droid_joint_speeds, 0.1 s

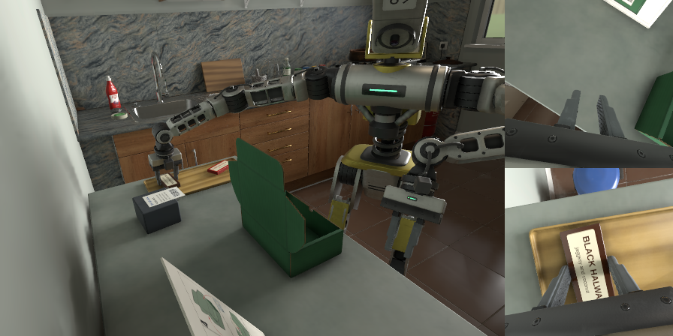R joints 66 69 -86 38 84 -71 86, 369 -702 23, -10 -22 -97, -92 39 0, 57. L joints 93 45 -108 120 50 -66 80, 476 142 111, 54 -6 -84, -12 -99 0, 27. Torso joints 387. Base. Camera 1051 189 549, -74 -52 -42, -55 83 -6

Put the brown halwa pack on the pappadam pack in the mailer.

[0.31, 0.30, 0.08, 0.52, -0.25, -0.37, 0.18, 0.50, 0.00, 0.00, 0.00, 0.01, 0.00, 0.00, 0.00, 0.75, 0.000, 0.000, 0.000, 0.00]
